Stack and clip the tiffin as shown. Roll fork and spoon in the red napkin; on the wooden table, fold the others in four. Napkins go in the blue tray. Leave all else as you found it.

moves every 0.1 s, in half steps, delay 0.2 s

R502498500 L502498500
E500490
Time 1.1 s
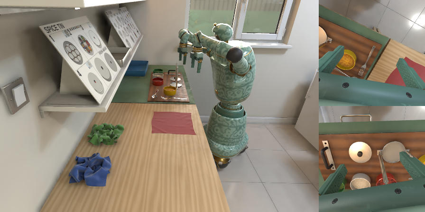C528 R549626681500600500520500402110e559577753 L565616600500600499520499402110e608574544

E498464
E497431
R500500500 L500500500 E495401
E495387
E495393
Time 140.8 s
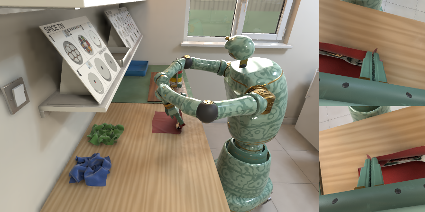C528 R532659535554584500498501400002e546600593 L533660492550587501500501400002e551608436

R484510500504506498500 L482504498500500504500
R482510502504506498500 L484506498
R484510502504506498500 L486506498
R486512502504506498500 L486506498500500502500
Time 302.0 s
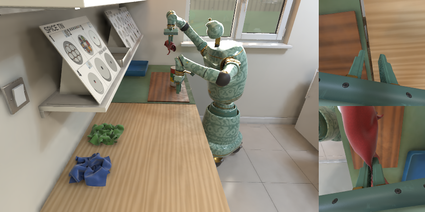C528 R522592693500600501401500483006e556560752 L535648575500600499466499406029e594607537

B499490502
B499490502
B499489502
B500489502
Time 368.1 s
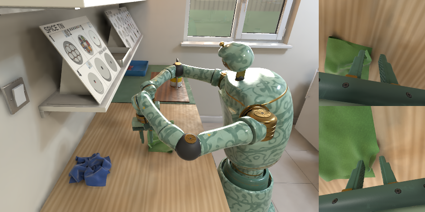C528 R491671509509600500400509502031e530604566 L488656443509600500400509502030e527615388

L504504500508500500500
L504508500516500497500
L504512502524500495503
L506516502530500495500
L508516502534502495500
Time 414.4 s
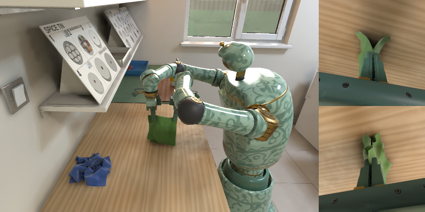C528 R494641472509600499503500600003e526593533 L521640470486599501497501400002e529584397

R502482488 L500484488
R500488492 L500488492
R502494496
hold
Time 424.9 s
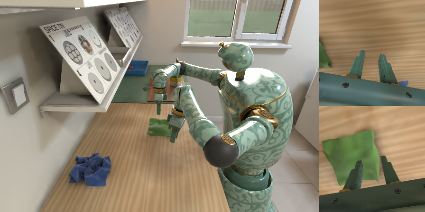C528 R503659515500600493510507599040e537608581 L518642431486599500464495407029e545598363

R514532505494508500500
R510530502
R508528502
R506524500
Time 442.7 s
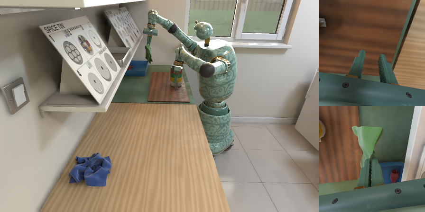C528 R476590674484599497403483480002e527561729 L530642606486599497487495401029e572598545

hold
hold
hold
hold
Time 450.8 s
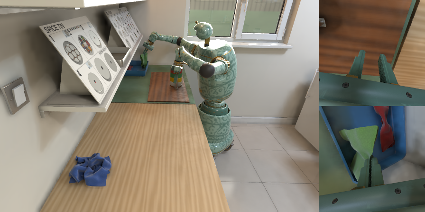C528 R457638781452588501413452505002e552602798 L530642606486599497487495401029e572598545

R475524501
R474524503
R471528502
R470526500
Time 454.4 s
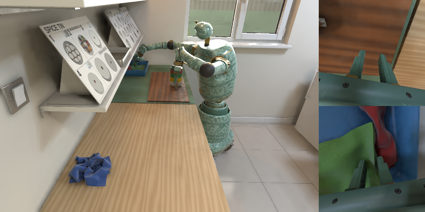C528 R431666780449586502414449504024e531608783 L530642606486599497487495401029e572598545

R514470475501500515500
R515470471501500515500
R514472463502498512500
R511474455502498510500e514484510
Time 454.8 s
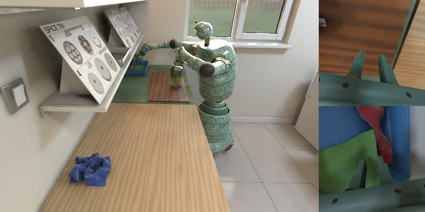C528 R434660775440580502420440504024e537606788 L530642606486599497487495401029e572598545

R511476449503498507500e508488505
R512476446503498507503e505488502
R514478446503496507500e503492501
R512474446503496507500
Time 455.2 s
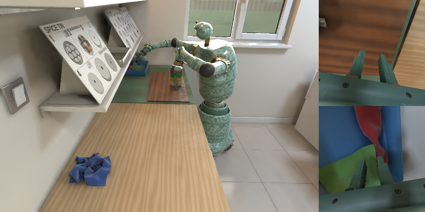C528 R436656764435576502424435501027e539604790 L530642606486599497487495401029e572598545

R515478448502498506500
R515476448501498504500
R521474447503496501500
R524472449
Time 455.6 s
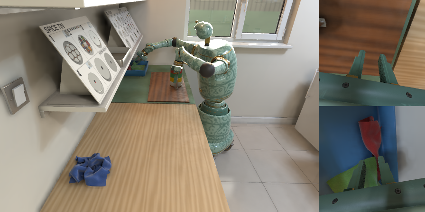C528 R439651754432574502426432499027e539602789 L530642606486599497487495401029e572597545

R524472450502498499500
R522472451502498499503
R522472451502498499500
R525474452501498497500
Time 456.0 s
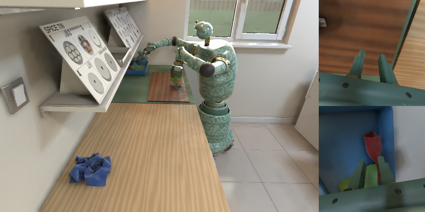C528 R444645744432573502427432496030e537599788 L530642606486599497487495401029e572597545

R525472452502498499500
R521476458502498499500
R515482467
R511488479502498499500
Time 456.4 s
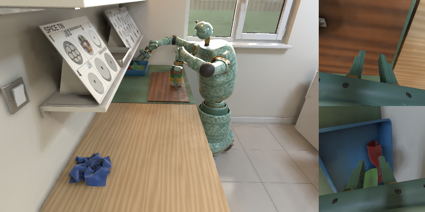C528 R449640734433574502426433495030e535596786 L530642606486599497487495401029e572597545

R507494489
R503496497
hold
hold
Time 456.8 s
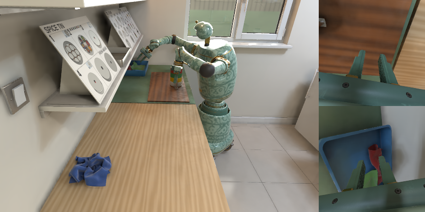C528 R450639731433574502426433493030e535595784 L530642606486599497487495401029e572597545

R506494493501500497500
R512486487502500495500e495482491
R523472475503498490500e496470482
R532462465506498487500
R539454456509498484500
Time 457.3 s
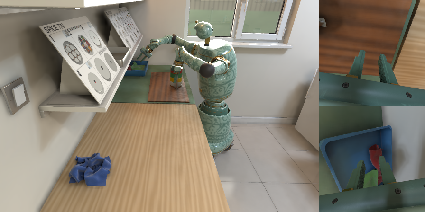C528 R453636728436576503424436492030e534592783 L530642606486599497487495401029e572598545

R543448450510496481500
R544444447509496479500
R543442448509496478500
R539438449510496475500
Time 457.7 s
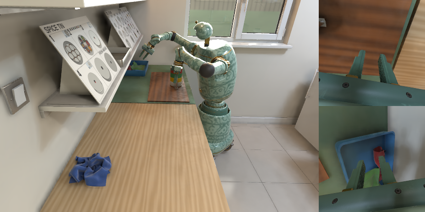C528 R460627720444583507418445487030e531582775 L530642606486599497487495401029e572598545

R536436448509496473500
R530442455507496474500
R524450461506496476500
R517464472504496483500
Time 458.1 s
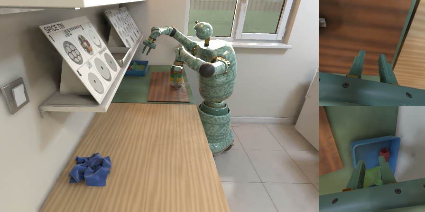C528 R468613708462592512409464481030e529570762 L530642606486599497487495401029e572598545

R513476482503498490500
R506488493
hold
hold
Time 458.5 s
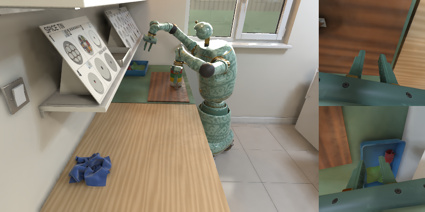C528 R471607704469594514406472478030e529566755 L530642606486599497487495401029e572598545

hold
hold
hold
R501500502502500499500
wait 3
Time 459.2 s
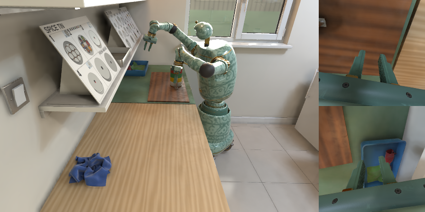C528 R471608704469594515406473478030e529566755 L530642606486599497487495401029e572598545

E508502
E532507
E564514
E592520
E603523
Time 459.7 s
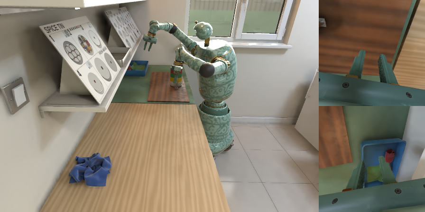C528 R471607704469594515406473478030e529566755 L530642606486599497487495401029e572598545

E593520
E564514
hold
hold
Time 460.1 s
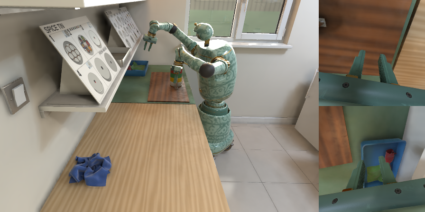C528 R471607704469594515406473478030e529566755 L530642606486599497487495401029e572598545

hold
hold
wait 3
B497505495
B490514485
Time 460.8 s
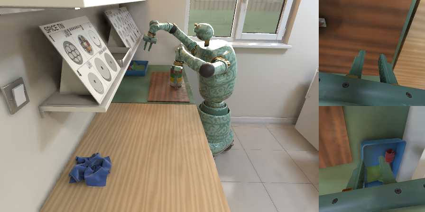C528 R471607704469594515406473478030e529566755 L530642606486599497487495401029e572598545

B483525474
B478533466
B477536463
B479533465
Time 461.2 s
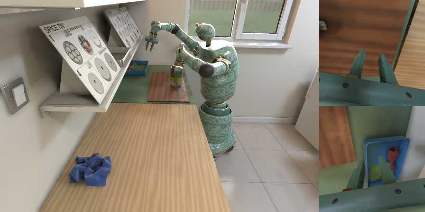C528 R481607707471594517405473485030e543566754 L533642605486599498480495402029e571598542

B483526472
B489515484
B496509494
B499514496
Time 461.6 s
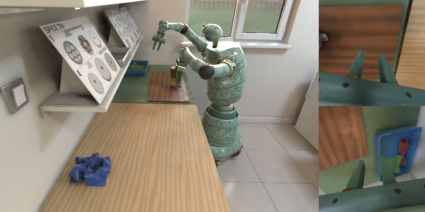C528 R493607710472594519404473492030e558566751 L537642604486599499472495404029e570598538

B498526492
B498539488
B498548486
B497553484
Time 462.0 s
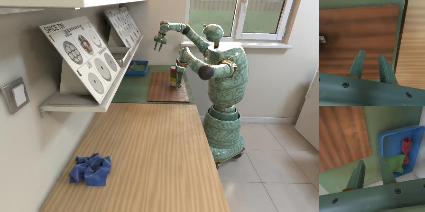C528 R496607703472594519404473494030e562566743 L537642597486599499470495405029e568598530

B497553484
B498549485
B498542487
B498531491
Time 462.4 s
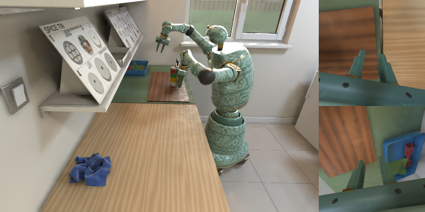C528 R499607690473594521404473498030e568566725 L537642582486599500466495406029e564598512

B499518495
B500508499
B500507500
B500513500
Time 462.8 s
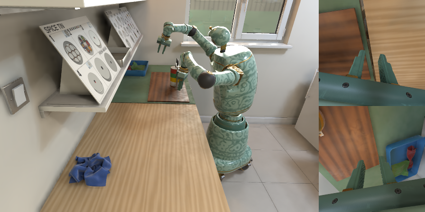C528 R501607682474594521404473500030e570566718 L536642573486599500464495407029e563598504

B500521500
B500528500
B500535500
B500541500
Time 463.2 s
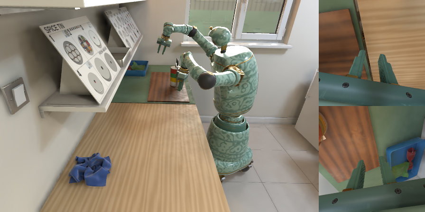C528 R501608674474594521404473501030e570566709 L536642565486599500464495407029e563598496

B501547500
B501553500
B500557500
B500561499
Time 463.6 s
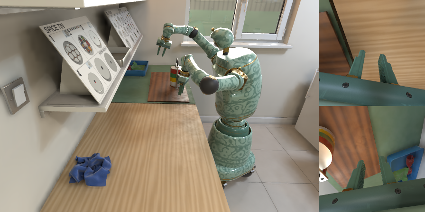C528 R500607657474594521404473500030e569566690 L535642548486599500464495407029e562598476

B501565499
B501567500
B501570500
B501570500
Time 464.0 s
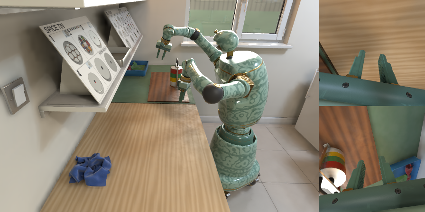C528 R500607631474594521404473501030e568566663 L534642522486599500464495407029e561598449

B500571500
B500571500
B501569499
B501566499
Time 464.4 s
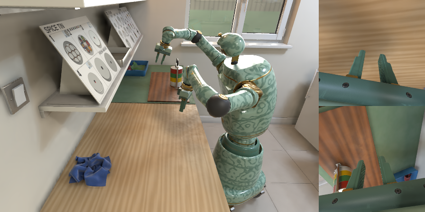C528 R498608601474594521404473501030e567566633 L533642492486599500464495407029e560598419

B500563500
B500560500
B501556500
B501551500
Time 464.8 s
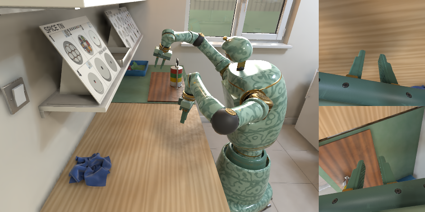C528 R497607570474594521404473501030e566566606 L532642461486599500464495407029e559598392

B500546500
B500540500
B500534500
B501527500
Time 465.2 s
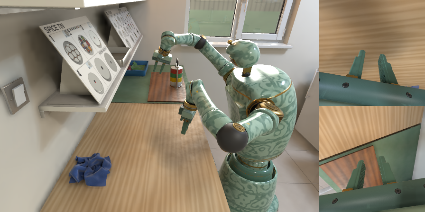C528 R497608552474594521404473501030e565566586 L531642443486599500464495407029e558598372

B501520500
B500512500
B500506500
B502507500
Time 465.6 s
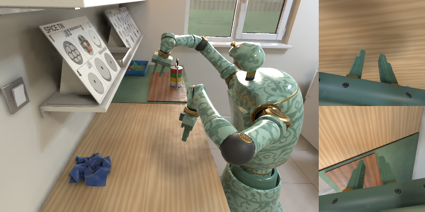C528 R496608541474594522404473501030e565566577 L530643432486599501464495407029e557598364

B505516500
B508528500
B512540500
B515549500
